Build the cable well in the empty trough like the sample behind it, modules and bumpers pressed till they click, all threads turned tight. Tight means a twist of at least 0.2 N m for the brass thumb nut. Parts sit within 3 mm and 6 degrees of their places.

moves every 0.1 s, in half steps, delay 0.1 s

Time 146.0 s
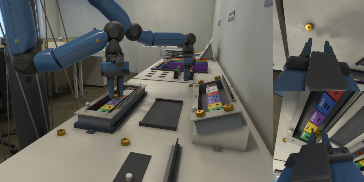C516 R482563438501600499588499547024e407530432 L575572554500600500483500401044e496504544

R539496623501434502500
R540496625499434503500
R539496626501434502500
R538496624503434501500
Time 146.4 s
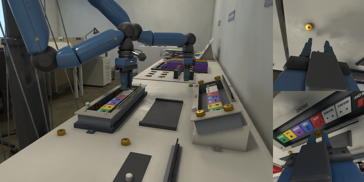C516 R491563468500600499548501588024e421528440 L575572554500600500483500401044e496504544

R539496623502434499500
R538496622502434499500
R534496610502432499500
R529496595502436499500
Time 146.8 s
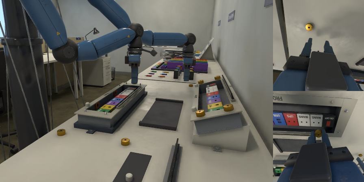C516 R500562495500600500499500600024e435521453 L575572554500600500483500401044e496504544

R520496565502448499500
R512498539502462499500
R506500517500480500500
hold
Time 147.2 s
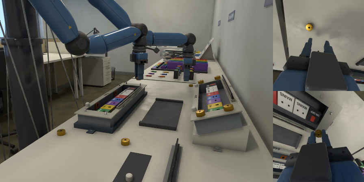C516 R504561511500600500459500591024e442515462 L575572554500600500483500401044e496504544

hold
hold
hold
R505506501
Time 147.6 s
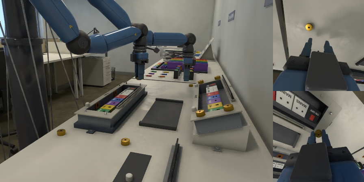C516 R505561511500600500457500590024e442515463 L575572554500600500483500401044e496504544

R509512504
R508514502502502499500
R505516501
R500516500
